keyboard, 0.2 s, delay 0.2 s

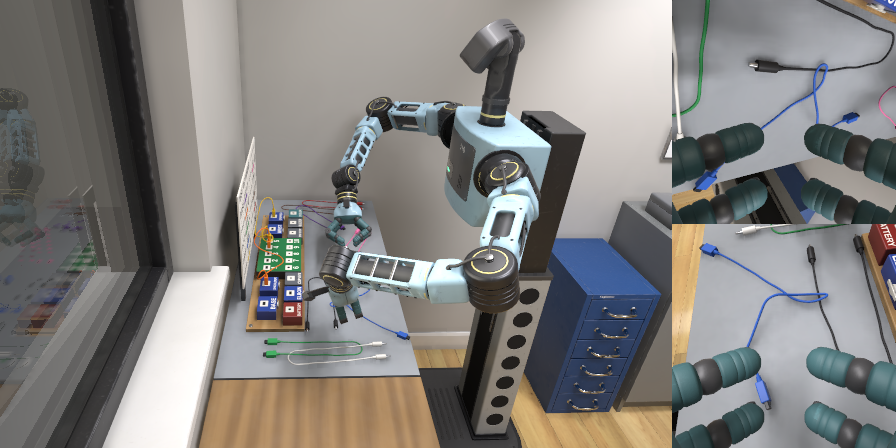R 66 742 1209, 6 68 -73, -99 10 1, 22, tips 19 -19 109, 19 19 109, -19 20 109, -19 -20 109. L 48 744 964, 9 83 55, -33 -50 80, 20, tips 19 18 109, 19 -18 109, -19 -17 109, -19 18 109. Base. Camera 854, 2 48 88, 100 -4 0

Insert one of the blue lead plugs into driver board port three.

R> a6 w3 k3 e10 j3 L> d6 f9 w26 k10 q2 j2
